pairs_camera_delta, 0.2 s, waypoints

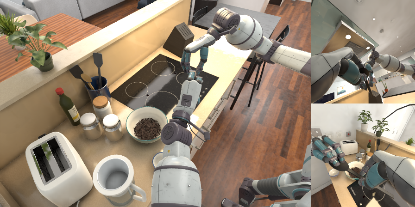R 173 -146 843, -5 92 39, -100 -5 -1, 12, tips 22 42 154, 30 73 155, 6 74 155. L 167 -87 743, 35 -47 81, 0 87 50, 2, tips 21 -45 153, 29 -67 155, 5 -68 155. Camera 861, 0 -66 -75

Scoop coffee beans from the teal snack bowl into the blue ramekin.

R: position x=+0 y=+0 z=+0 grip=-12 thumb thumb_x=+2 thumb_y=+26 thumb_z=-10 index index_x=+0 index_y=-15 index_z=-7 middle middle_x=+0 middle_y=-11 middle_z=-4 | L: position x=+0 y=+0 z=+0 rotation rx=+0.1 ry=-0.1 rz=-0.1 grip=-2 thumb thumb_x=+5 thumb_y=-33 thumb_z=-14 index index_x=+0 index_y=+26 index_z=-12 middle middle_x=+1 middle_y=+10 middle_z=-4
